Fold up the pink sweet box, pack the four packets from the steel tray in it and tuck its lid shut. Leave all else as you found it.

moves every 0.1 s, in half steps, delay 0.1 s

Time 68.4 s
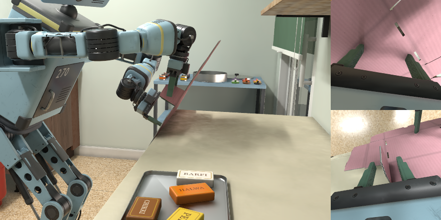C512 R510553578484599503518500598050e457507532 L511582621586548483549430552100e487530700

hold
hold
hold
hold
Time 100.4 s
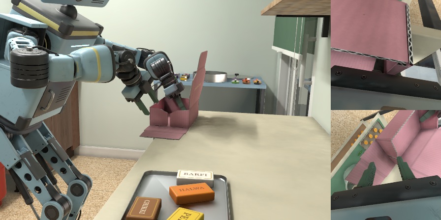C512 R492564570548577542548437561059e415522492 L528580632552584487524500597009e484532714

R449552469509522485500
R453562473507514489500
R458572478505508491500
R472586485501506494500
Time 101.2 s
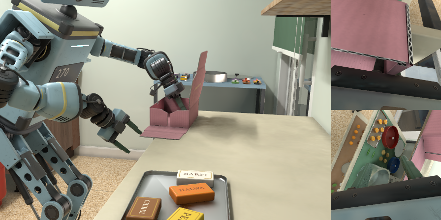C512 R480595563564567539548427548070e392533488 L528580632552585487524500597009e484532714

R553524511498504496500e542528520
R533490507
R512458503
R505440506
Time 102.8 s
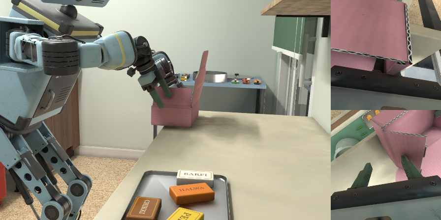C512 R507557574548587514531468589069e432515502 L528580631551585487522501598009e484532714

R540528536462490498500
R535544527461492496500
R529554513465494494500
R522560502475496493500
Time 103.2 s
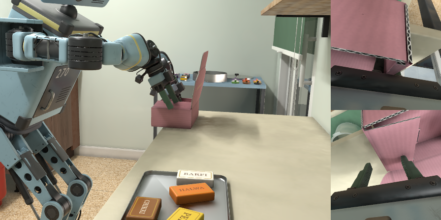C512 R514563580550586493524494597070e447513516 L528580631552585488522500598009e484532714

R516560494487498491500
R509552491495500492500e498522500
R505540489499500494500e496514496
R501522492
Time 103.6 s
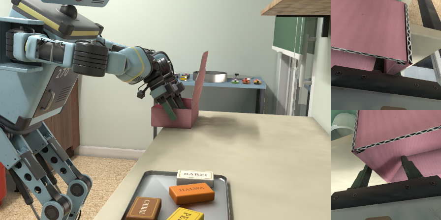C512 R517574579555582487523501597070e449518520 L528580631552585488522500598009e484532714

hold
hold
R504504498498500502460
R510506497498498500460
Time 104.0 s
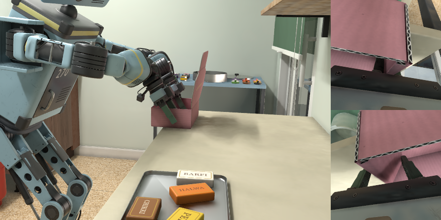C512 R517576579556582487523500597070e449518519 L528580631551585488522500598009e484532714

R516506496500496500460
R512504495500496500460
R505502493500498500460
R503502488
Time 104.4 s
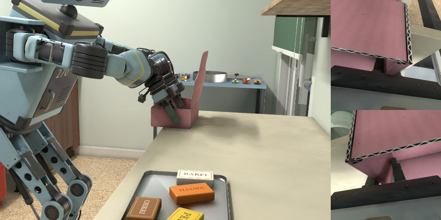C512 R519576579556582489519500598025e449519519 L528580631551585488522500597009e484532714

R503502488
R501504492
R502506498498500500500
hold
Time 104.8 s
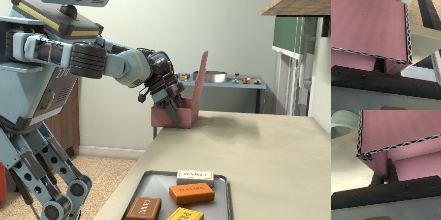C512 R518576577556582488520501598009e448519518 L528580631551585488522500598009e484532713

hold
R504512498500500500508
R506520497
R508530495
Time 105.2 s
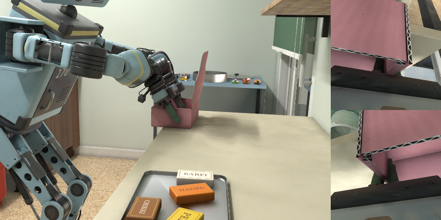C512 R518576577556582488520501598009e448519518 L528580631551585488522500598009e484532713

R508540495
R508544495
R506542495500502502508
R506544495
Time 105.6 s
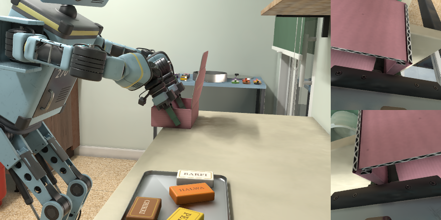C512 R519579577555582488520500598010e448520519 L528580631551585488522500598009e484532713

R506546495
R508546495
hold
hold
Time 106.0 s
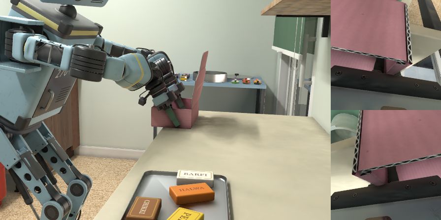C512 R519580577554583488520501598010e448521519 L528580631551585488522500598009e484532713

R504522498498500498504e500504500 L500510502502502502504
R504502496498500500500e500492498 L504500496502500500500
R516490480500500498500e493490489 L514490478
R532482459e490486485 L528482457500498500500
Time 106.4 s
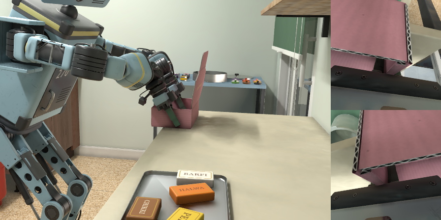C512 R519579576553584488520501598009e448520519 L529580631552585489522499598009e484532713

R542484439500498498500 L536484438
R551492426 L545492427500498502500e514488418
R553502426500498498500 L547502425e509490413
R547508433 L541510431500498502500e504496419
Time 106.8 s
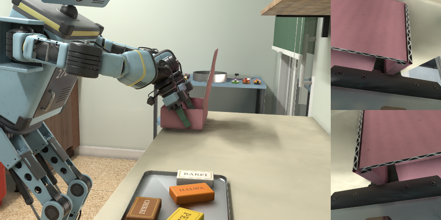C512 R529577562553584490518501598009e445518515 L538577617552585490520499598009e487530699

R532516455 L527520453
R516518478 L514520476
R507510493 L505514493
L500508498
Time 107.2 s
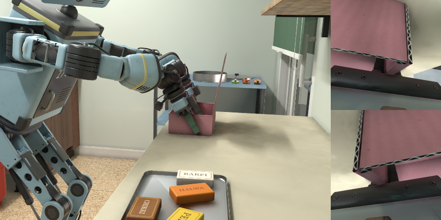C512 R534580554552585490518501598009e445519514 L543580608552585490520499598009e488531686

L500508498500500500500
hold
R502502500500500500500 L502500500
hold
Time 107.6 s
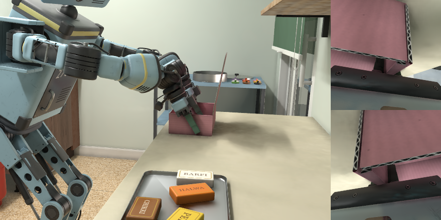C512 R535580554552585490518501598009e445519514 L543580608552585490520499598009e488531686

hold
hold
hold
R498502500500500500540 L500502500500500500527
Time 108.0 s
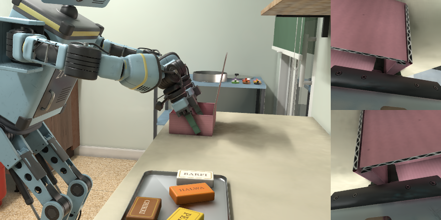C512 R535580554552585490518501598009e445519514 L543580608552585490519500598009e488531686

R500502500500500500540
R500502500500500500540
R500504500500500500540
R500504500500500500530
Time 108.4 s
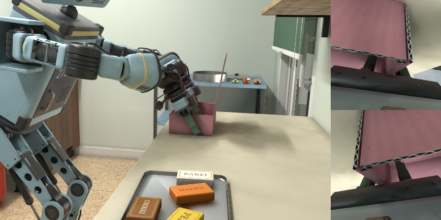C512 R535579554552585490517501598049e445519514 L543580608551585490519500598036e488531686

hold
hold
hold
R496498500500500496500 L496496500
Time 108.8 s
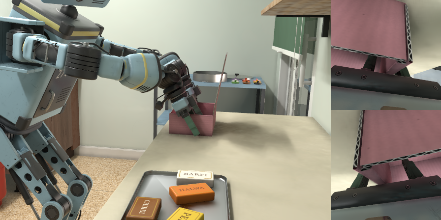C512 R535579554552585490517501598072e445519514 L543580608551585490520500598036e488531686

R486480501 L484480502
R472458505 L470458503
R461432510 L458432506
R452422507498500502500e477458474 L455420515500502500500
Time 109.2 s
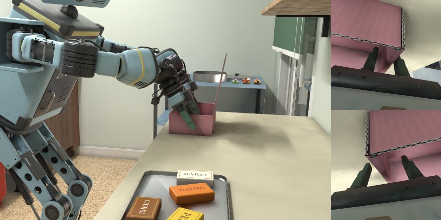C512 R530573555553584490517501598072e443517511 L539573609552585490520500598036e488529688

R449422489501498506500e471454471 L457420533500512498500
R444430468501496510500 L460426556500524496500
R435452434502494516500 L459440589497540494500
R426476407504492522500 L453452609495554492500e465482666
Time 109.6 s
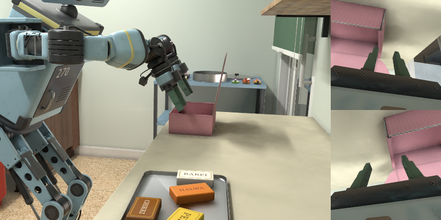C512 R518557550549587491515502599072e436508504 L529556618552584482533500595036e489522700

R421496396504490522500e410494443 L444458618493560493500e440484677
R417508394502490522500e408496449 L438460617491560493500e414486676
R417512394502490522500e409502459 L436462617489560493500e392482662
R417516396502490522500e414506467 L435466615489560495500e378478641
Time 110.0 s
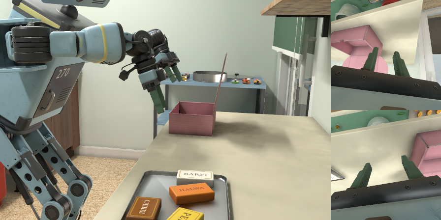C512 R501557527535594496508501600072e417506492 L517547643544579456570501572036e476519737

R424514403502492520500e425504476 L441466607489556495500
R428512411502492518500 L446468600490552497500
R431512413500492518500 L448470598490550499500
R431512413500492518500 L450468598490550499500
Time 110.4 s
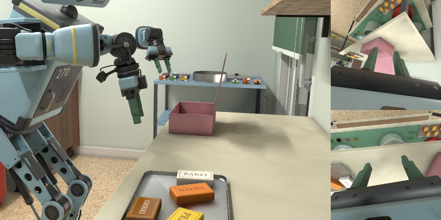C512 R484560506521598499501500600072e400508486 L504540667524574437593502538036e450514762

R428514409500492518500 L448466602488552499500
R422514402498492520500 L443464608488556499500
R424512405498492520500 L442464604488554501500
R435510420500494516500 L451468589488546501500
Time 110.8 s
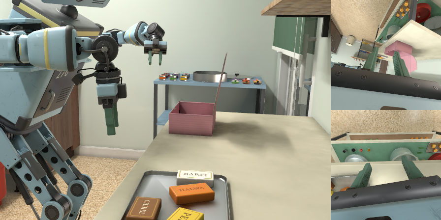C512 R468562486507600500495501600072e388509485 L491533689497568427600503499036e431509771

R456508446499496512500 L466478562492532503500
R481504476 L485490530496516502500
R497502494
hold
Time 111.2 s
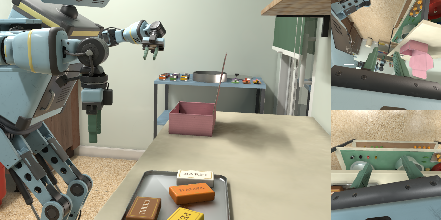C512 R460564476500600500492500600072e383510484 L485529700482564426598504479036e426507773

hold
L500500502
hold
R500498500
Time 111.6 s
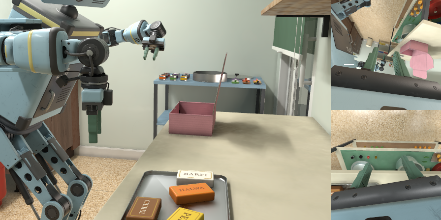C512 R460564476500600500493500600072e383510484 L485529700481564426598504479036e426507772

hold
hold
hold
B500499501
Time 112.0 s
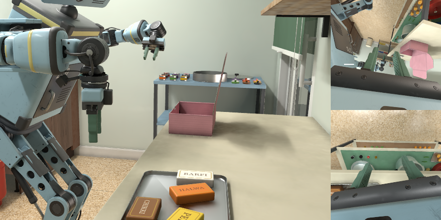C512 R460564476500600500493500600072e383510484 L485529700482564426598504479036e426507772

B502496502
B506492504
B509487506
B511482508
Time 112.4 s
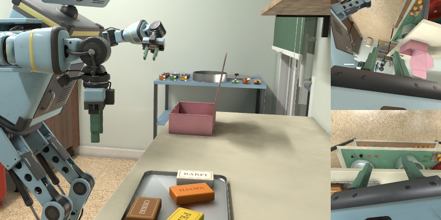C512 R463563474500600499492501600072e385510482 L486529699482564425598504480036e426507771

B514477510
B516474513
B518471514
B520468515
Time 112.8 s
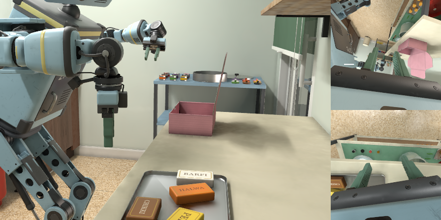C512 R472563466500600499488500599072e393510472 L488529691485564425599504483036e425507762

B522466516
B523465517
B523464517
B523464517
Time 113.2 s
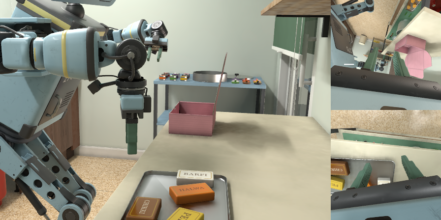C512 R487564454500600500483500599072e408510457 L491529679489564424599504488036e425507748

B523464517
B522465517
B521467516
B519469515
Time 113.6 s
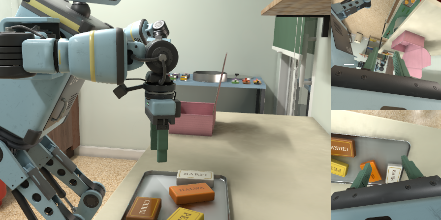C512 R503564442500600500478500598072e424510441 L496529668492564424600504494036e426507733

B518472513
B516476512
B513479510
B510483508
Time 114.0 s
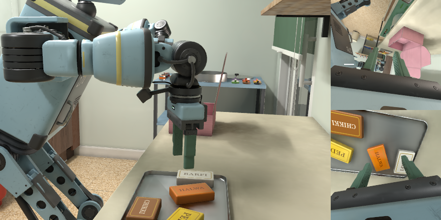C512 R516564434500600500474500597072e437510430 L499529659495564424600504497036e427507721

B508488506
B505493504
R500498502
hold
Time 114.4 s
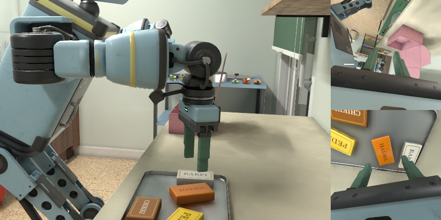C512 R521564432500600500473500596072e443510424 L501529656497564424600504499036e428507715

hold
hold
hold
R485526491500498500500
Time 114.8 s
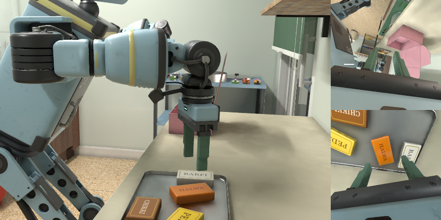C512 R521564432500600500473500596072e443510424 L500529656497564423600504499036e428507715

R472550483500496500500
R476558486
R489552493
R498542498
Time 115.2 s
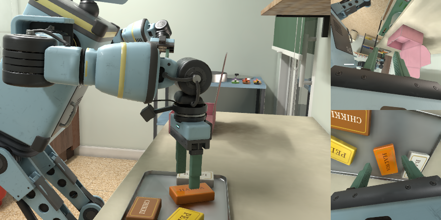C512 R517574429500600500471500596072e440511424 L500529656497564423600504499036e428507715

R500532500
R500516500
hold
R500500500
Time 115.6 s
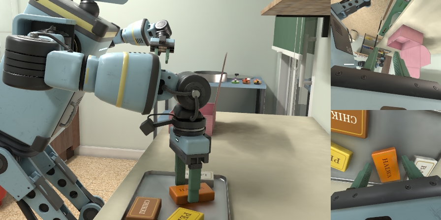C512 R517579429500600500471500596072e440512424 L501529656497564423600504499036e428507715

hold
R500500500500500500477
hold
hold
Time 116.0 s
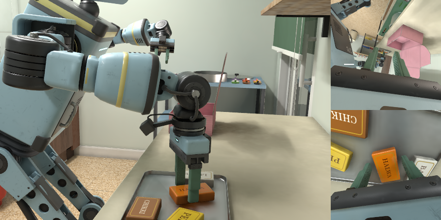C512 R517579429500600500471500596065e440512424 L501529656497564423600504499036e428507715

hold
R500496500
R500478500
R501456506
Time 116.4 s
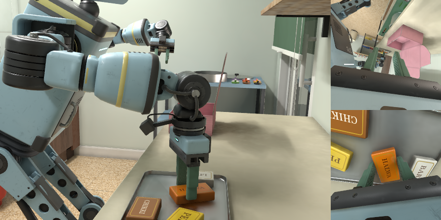C512 R516578429500600500471500596052e440512424 L501529656497564423600504499036e428507715

R501446534500502500500
R503448568500506500500
R504460602500512500500
R505472626502514502500
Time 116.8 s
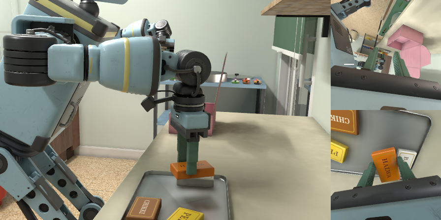C512 R517567439500600499474501597052e440511424 L501529656497564423600504499036e428507715

R504478634502514502500e549494511
R504480636500516502500e560490516
R506480636500516500500e571490523
R506482636500516500500e582492532
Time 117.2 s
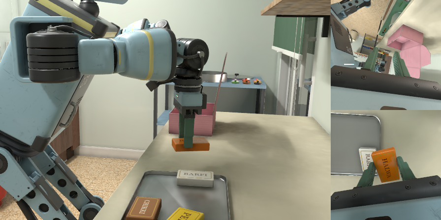C512 R518563469500600499486501599052e450509426 L501529656497564424600504499036e428507715

R504482636502516502500e584492538
R504484636502514502500e589492547
R506486636500514500500e595488561
R504488636500516500500
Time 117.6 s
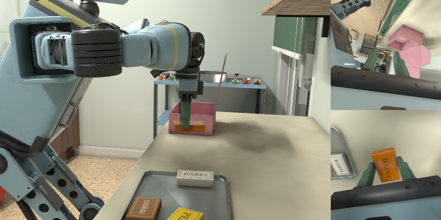C512 R519559499500600500497500600052e469508435 L501529656497564424600504499036e428507715

R504490636502516500500
R506494636502516502500
R506496636500516502500e583490604
R508498636500514500500e574490613
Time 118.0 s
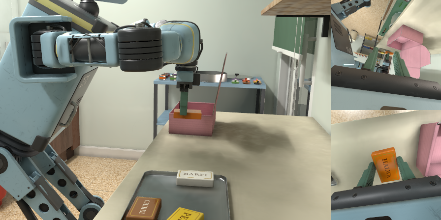C512 R520557529499600500509500600052e490506453 L501529656497564424600504499036e428507715

R514498635500512500500e562492616
R522498634502508500500e553498625
R526500634502506500500e541500628
R528500634e530498632
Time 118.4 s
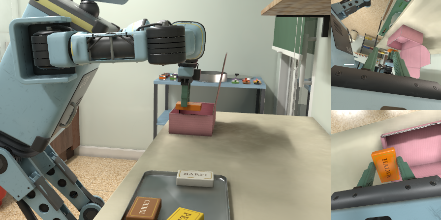C512 R523557559499600500517501599052e504504480 L501529656497564424600504499036e428507715

R528500634502502498500e518498635
R525506630e506502632
R521512608
R518518579
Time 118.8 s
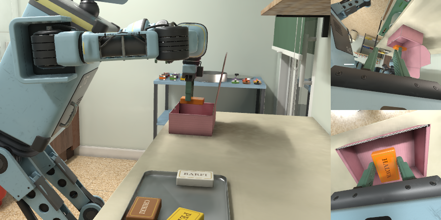C512 R528558588500600500519500598052e508504509 L501529656497564423600504499036e428507715

R512514541
hold
R502502498500500500500
hold
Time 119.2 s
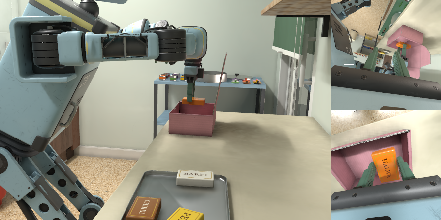C512 R530560595500600500519500598052e507506521 L501529656497564423600504499036e428507715

hold
R499528494
R497560490
R497578492
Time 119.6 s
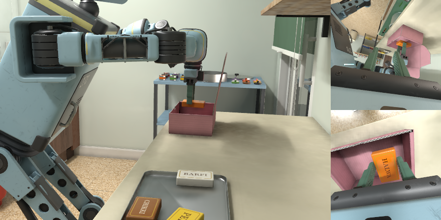C512 R529565595500600500518500598052e507508521 L500529656497564423600504499036e428507715

R498576496e500536498
R500558498
R500534500
R500514500
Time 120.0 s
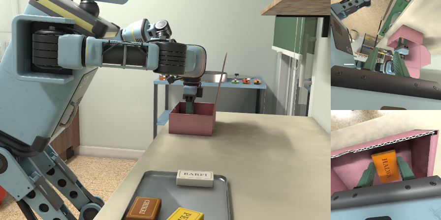C512 R529579594500600500518500598052e507516520 L501529656497564423600504499036e428507715

hold
hold
R500500500
hold
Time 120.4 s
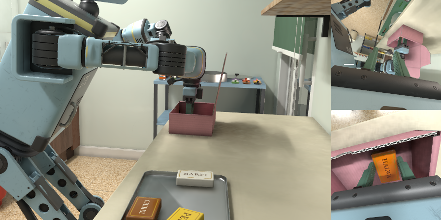C512 R529579594500600500518500598052e507517520 L500529656497564423600504499036e428507715

hold
hold
R500500500500500500520
hold
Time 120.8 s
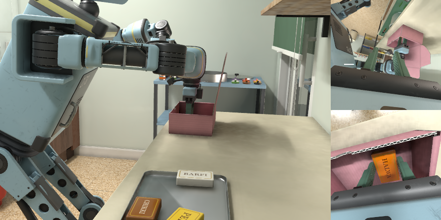C512 R529579594500600500518500598054e507517520 L501529656497564423600504499036e428507715

hold
hold
R500490500
R500466500
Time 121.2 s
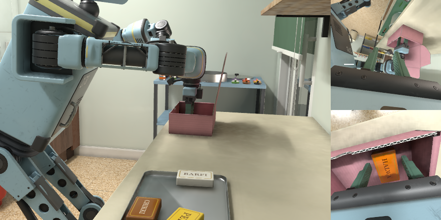C512 R529579594500600500518500598072e507517520 L501529656497564423600504499036e428507715

R502436500
R500408500
R496406478e504446476
R486436427e506458421
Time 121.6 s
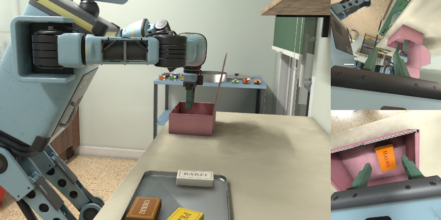C512 R529563594500600500518500598072e508510519 L501529656497564423600504499036e428507715

R478470384e503478375
R476488364
R474498360500498500500
R474500362
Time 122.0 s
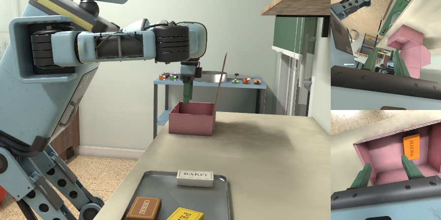C512 R525557568500600500518500598072e508504496 L501529656497564423600504499036e428507715

R474502362
R476502362498498502500e444498371
R481502359498496502500
R494504360498496500500
